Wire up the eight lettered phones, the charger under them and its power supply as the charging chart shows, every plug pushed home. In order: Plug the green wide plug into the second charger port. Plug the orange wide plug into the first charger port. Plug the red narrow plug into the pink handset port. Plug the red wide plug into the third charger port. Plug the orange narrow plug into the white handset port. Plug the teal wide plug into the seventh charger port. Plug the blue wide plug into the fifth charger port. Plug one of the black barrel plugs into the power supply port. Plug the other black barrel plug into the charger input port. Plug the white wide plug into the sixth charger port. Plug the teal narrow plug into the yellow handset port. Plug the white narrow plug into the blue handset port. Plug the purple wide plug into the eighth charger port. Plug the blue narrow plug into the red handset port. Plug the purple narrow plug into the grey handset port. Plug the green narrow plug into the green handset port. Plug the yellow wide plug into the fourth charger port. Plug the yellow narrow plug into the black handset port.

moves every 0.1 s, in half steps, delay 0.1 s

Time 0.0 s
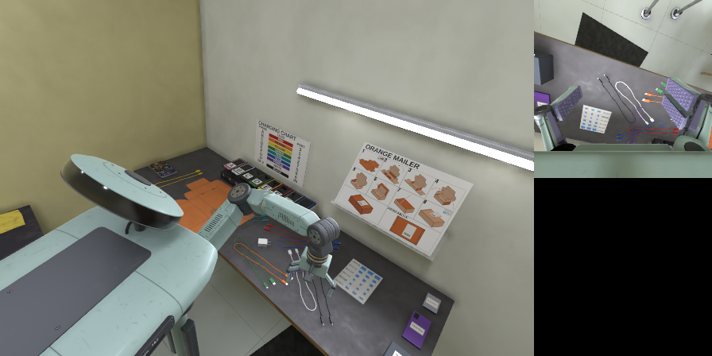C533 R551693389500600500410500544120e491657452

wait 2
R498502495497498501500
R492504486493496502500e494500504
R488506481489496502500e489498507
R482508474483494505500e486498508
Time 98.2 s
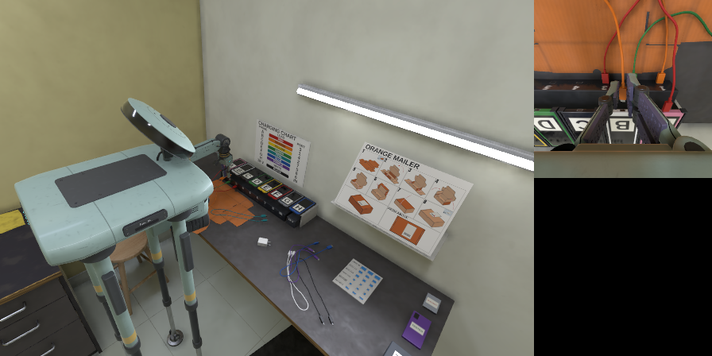C533 R457735616510599509429501570011e394684540

R506500507
hold
hold
hold
R507500505
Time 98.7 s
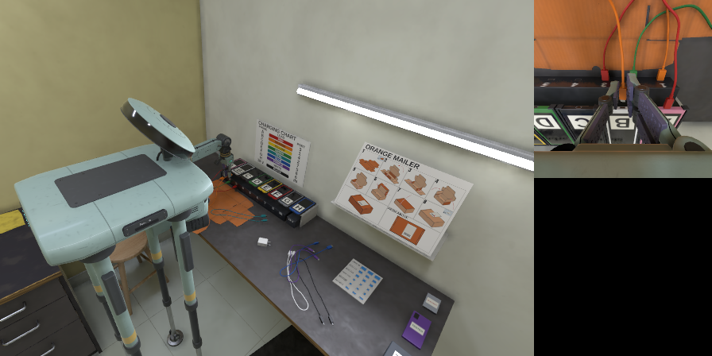C533 R457735616510599510429500570011e394684541

R513500511
R514500514
R513498516
R512498513
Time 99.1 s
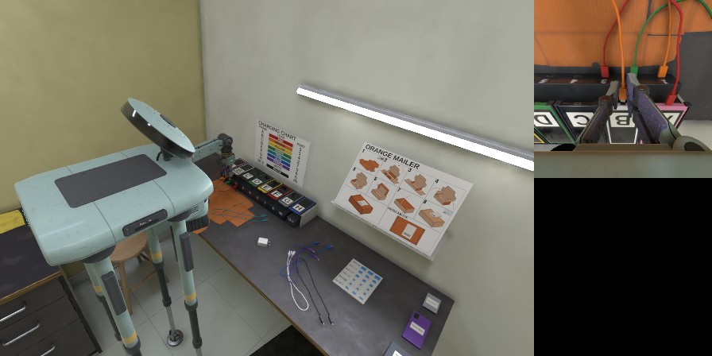C533 R460735619510599509429501570011e399685543

R511500510
hold
hold
R508500507
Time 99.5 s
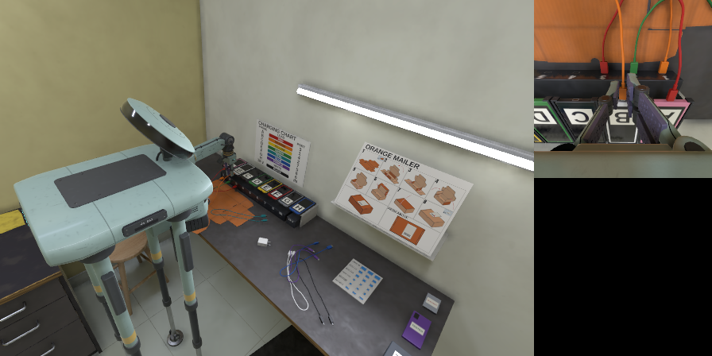C533 R461735620509599509428501570011e400685544

R509500510503500499500
R511500510
R511500510
hold
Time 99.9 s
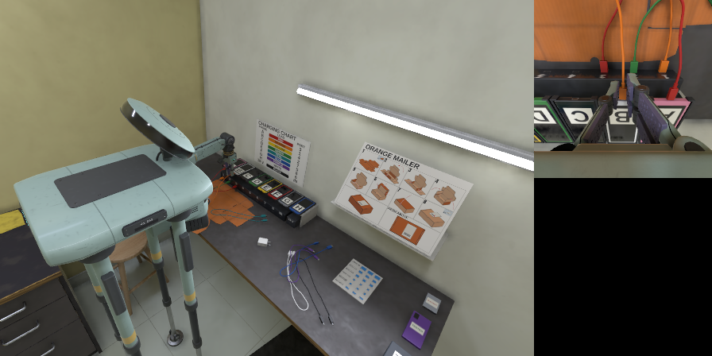C533 R462735621509599509428500570011e401685544

hold
R504500501
R501500498
R497500497
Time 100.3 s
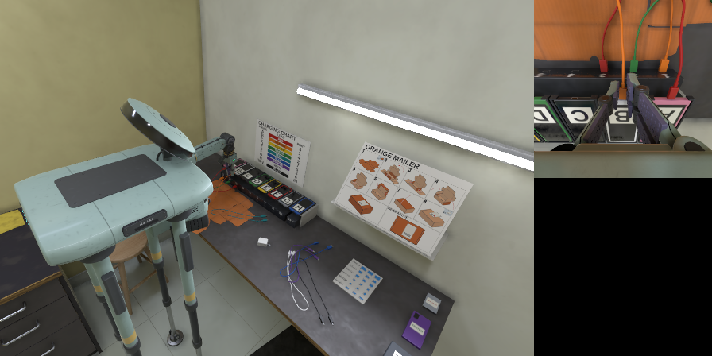C533 R462735621509599510428500570011e401685544

R496500494
hold
R497498497
hold
hold
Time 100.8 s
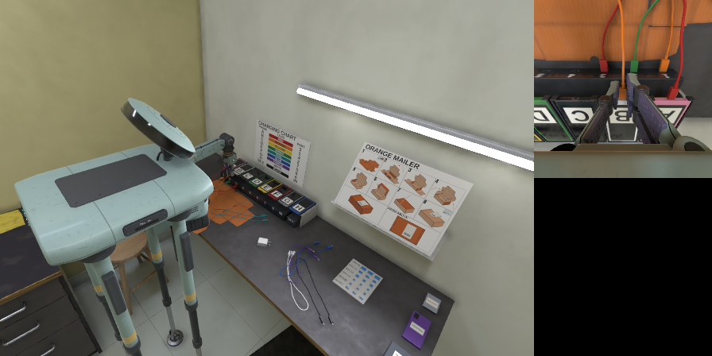C533 R461735620510599510429500570011e400685543

R497498497499500502511
hold
hold
hold
hold
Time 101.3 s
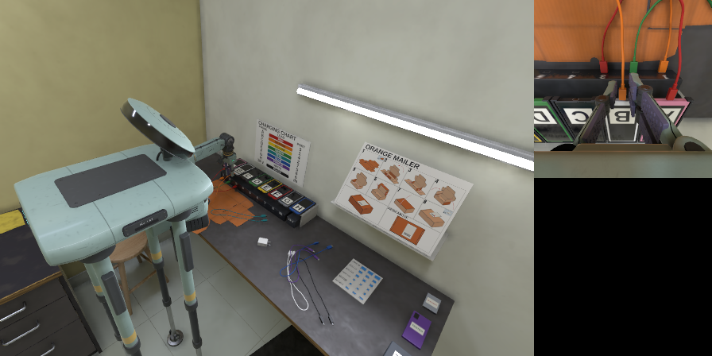C533 R461735620509599510428500570023e399685543

hold
R497498497
R491492490
R490478486500500500505e488484493
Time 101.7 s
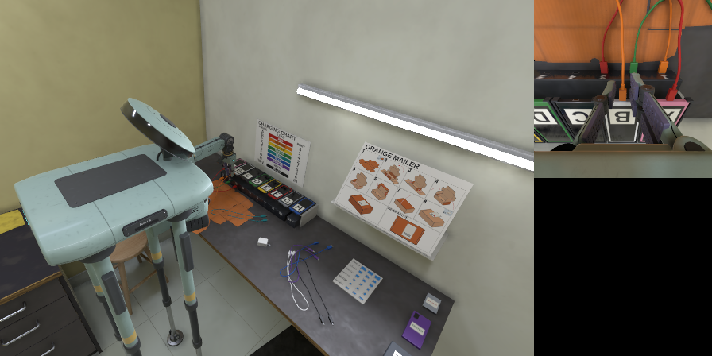C533 R460734619509599510428500570023e398685543

R495460485498502499500e492474493
R510462478498506499500e496476494
R529484462497510501500
R550504444497514503500
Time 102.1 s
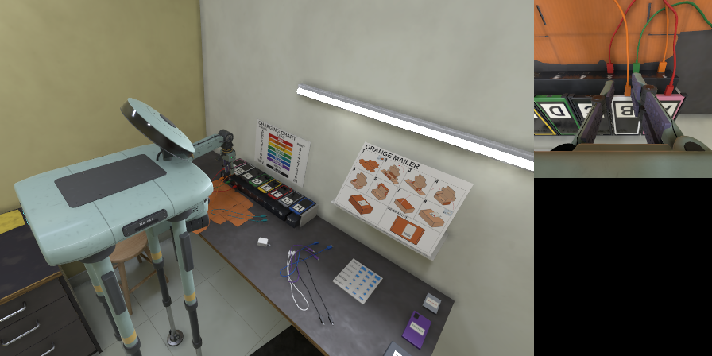C533 R462728613509599509431500573028e397680542

R567516427497520503500
R577520413497524503500e509502505
R578520409497524503500e514498507
R580520410496524505500e523502513
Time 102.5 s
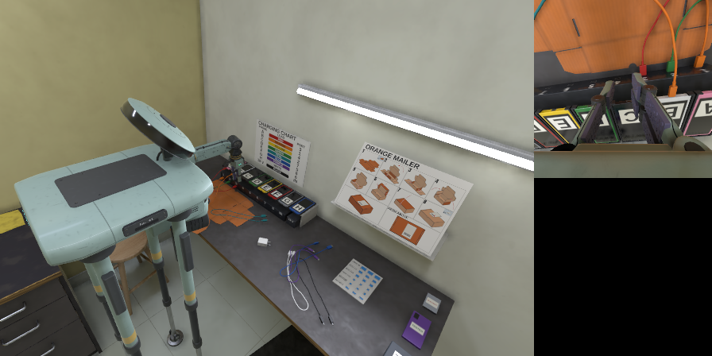C533 R478731596508600506444500583028e398681542

R579520412496524505500e532504516
R582522409496524505500e542506520
R580522410496524505500e546504519
R580520410497524503500e554500520
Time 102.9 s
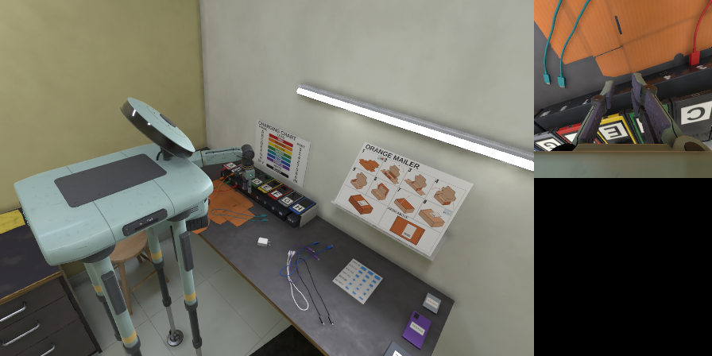C533 R496736576504600503460499592028e407682546

R580520410497524503500e561502520
R577520413497522503500e565506520
R569518421499520504500e562506516
R554514439499516504500e557506512
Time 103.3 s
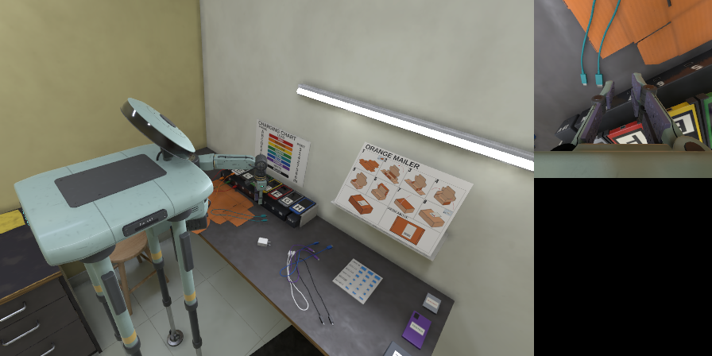C533 R512740558502600501476499597028e421682550

R541510453497514501500e546506508
R526506471497508501500e528500504
R516504480500506500500
R510502489
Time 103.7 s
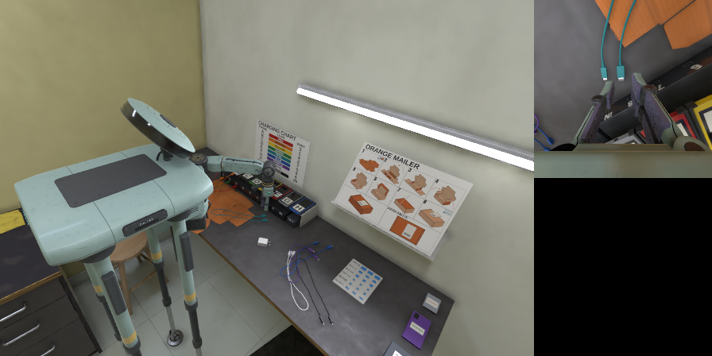C533 R518742550500600500483500599028e428682552

R507502494
hold
hold
hold
R492510499499498502500
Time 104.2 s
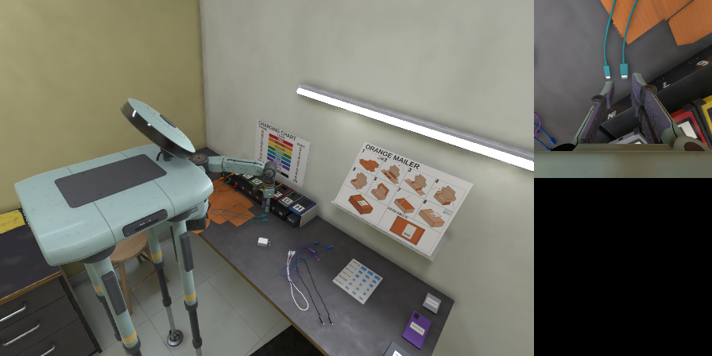C533 R519742549500600500484500599028e429683552

R482524496497496501500
R476538496498492499500
R472546496500492500500
R479544499500494500500
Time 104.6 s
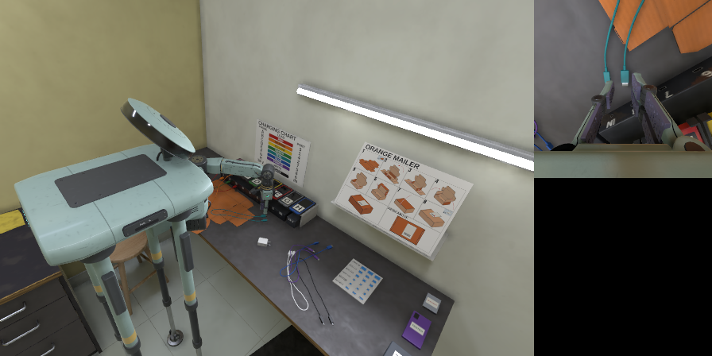C533 R515748548500600499479501598028e424687551

R490534498500496500500
R496528499e500504500
R498520499e500500500
R500510500e499504502
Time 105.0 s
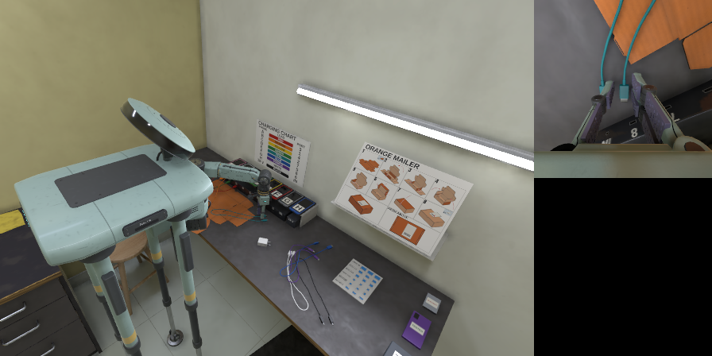C533 R513756548500600499477500597028e423689551

hold
hold
R500500500500500500472
hold
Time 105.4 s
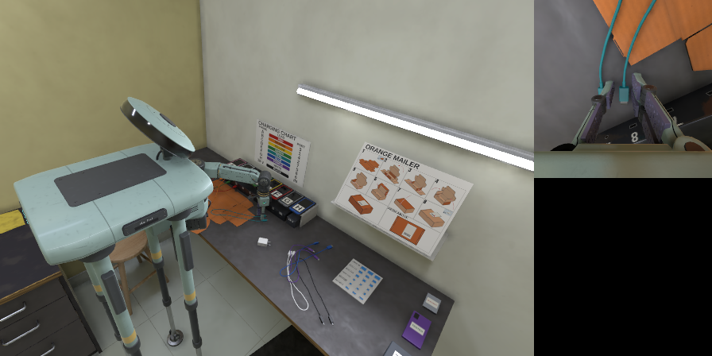C533 R513756548500600499477500597028e423690551

hold
R500500500
hold
hold
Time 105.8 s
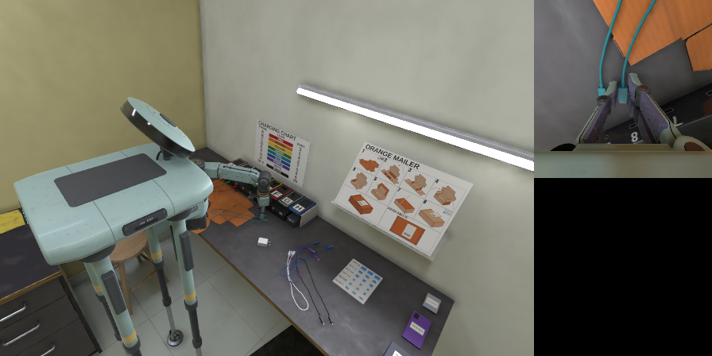C533 R513756548500600499477500597015e423690551

hold
hold
hold
hold
R500488500
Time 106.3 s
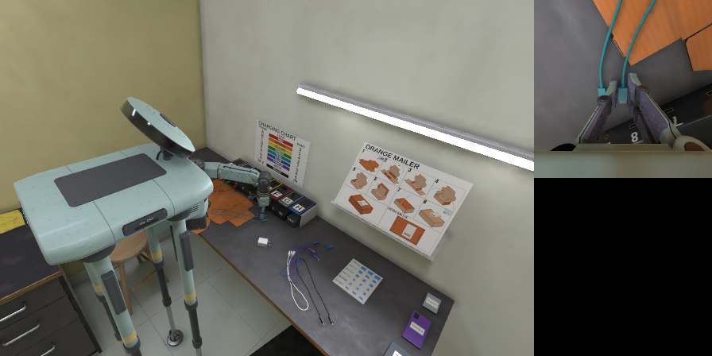C533 R513756548500600499477500597015e423690551

R499476502500498500500
R494472504500490500500
R486474510500476500500
R477484517500458500500
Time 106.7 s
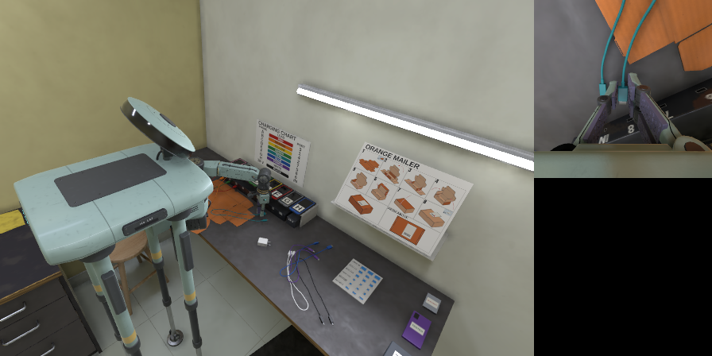C533 R512751549500600500469500595015e421687551

R470496523500444500500e470490493
R470500523500444500500e473490492
R475502521500450500500e477498494
R484506515500468500500e486502497
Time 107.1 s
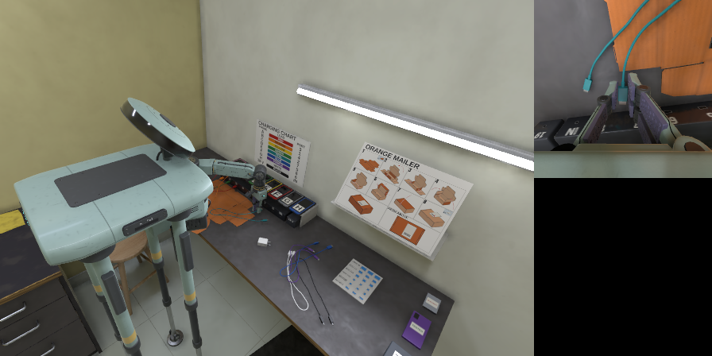C533 R506751554500600500434501575015e415686549

R496512511499484502500
R510512514
R518506520500498500500
R517502517
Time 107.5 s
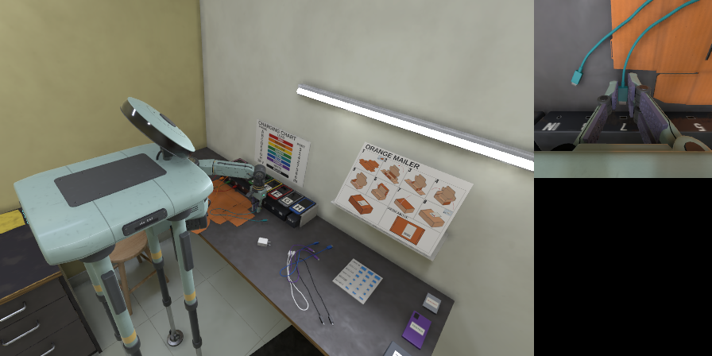C533 R507753557500600499429500570015e417687550

R512500513
R507500509
R504500506
hold
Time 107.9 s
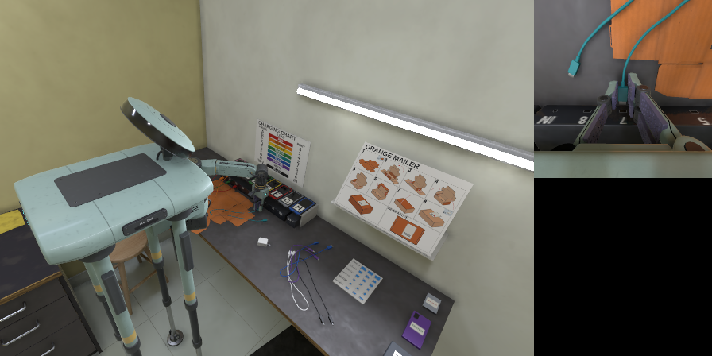C533 R509753559500600499428500570015e419688551

hold
hold
R508500507
R514498514
R516498514
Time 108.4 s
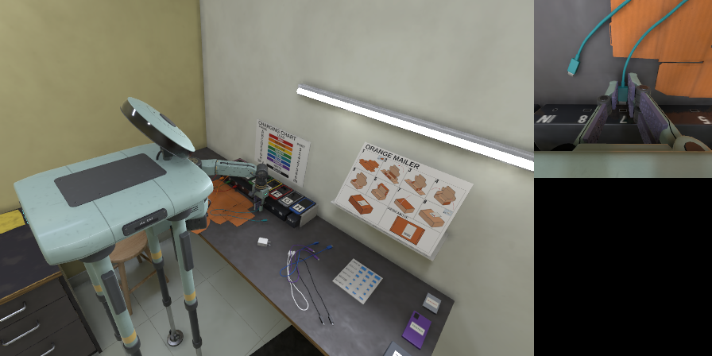C533 R510753560500600499429500570015e421688551

R514500514503500499500
R512500513
R512500513
hold
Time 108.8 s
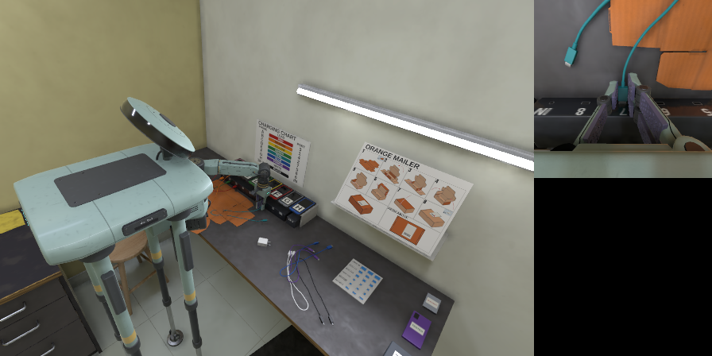C533 R512753563499600499428500570015e423688551

R508500507
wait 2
R511500510
R512500513
R513500511
